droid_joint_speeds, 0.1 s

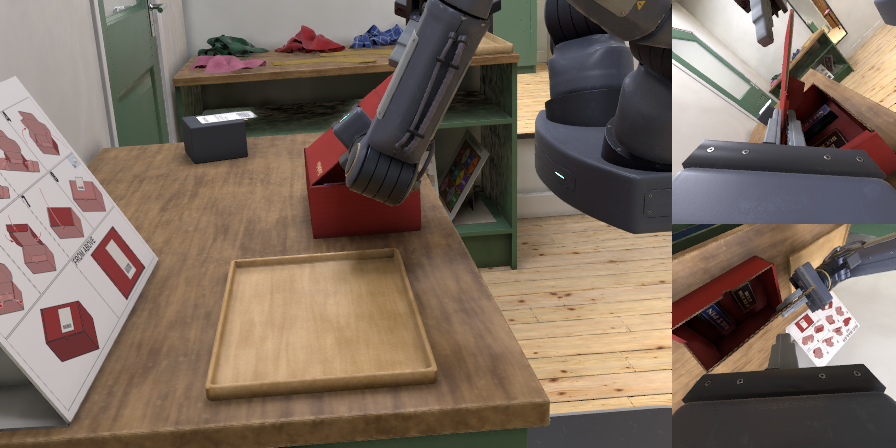R joints -46 11 -21 132 80 5 -43, 404 -7 231, 53 53 -66, 5 76 65, 0. L joints 17 54 -1 98 66 79 -26, 462 70 138, 1 -100 -1, -61 1 -80, 8. Torso joints 489. Base. Camera 539 1277 407, -2 -95 -31, -100 4 -6

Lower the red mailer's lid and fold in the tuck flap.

[-0.92, 0.19, -0.97, 0.11, 1.68, 0.27, -1.56, 1.00, 0.00, 0.00, 0.00, 0.00, 0.00, 0.00, 0.00, 1.00, 0.000, 0.000, 0.000, 0.00]
